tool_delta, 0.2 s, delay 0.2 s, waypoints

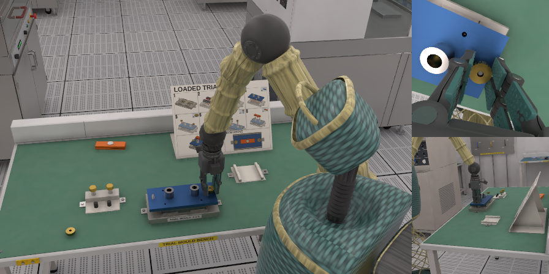R 46 1039 1224, 0 100 0, 96 0 29, 27. Base. Camera 1122, 2 56 83, 100 -3 0

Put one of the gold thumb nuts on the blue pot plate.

R501500502500500547475 B500500501
